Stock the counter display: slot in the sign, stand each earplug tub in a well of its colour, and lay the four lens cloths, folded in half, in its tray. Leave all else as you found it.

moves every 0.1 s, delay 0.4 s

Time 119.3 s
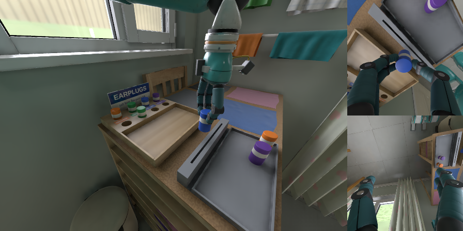C531 R606453236500600500430500571126t500425646i512574647m488574647e601427169 L524538316500600500507500400026t500521645i512479646m488477646e450465337 E546531

L472501531500516500500e475490496
L472501531500516500500
L472500531501515500500
L472500531501515500500
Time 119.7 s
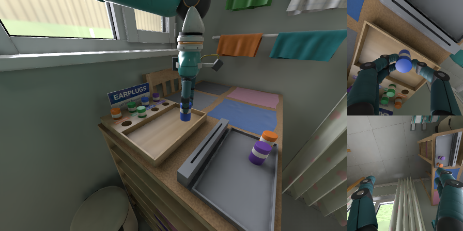C531 R606453236500600500430500571126t500425646i512574647m488574647e601427169 L510538332500600500481500402026t500521645i512479646m488477646e436463337 E546531

L472501531500516500500
L473502530500515500500
L475504527500513500500
L481510520500508501500
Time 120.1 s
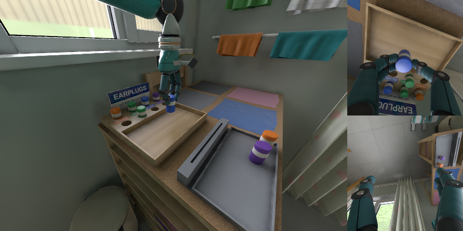C531 R606453236500600500430500571126t500425646i512574647m488574647e601427170 L497538346500600500458500409026t500521645i512479646m488477646e425459335 E546531

L487515515
L491515510501501500500
L494511506
L497506503
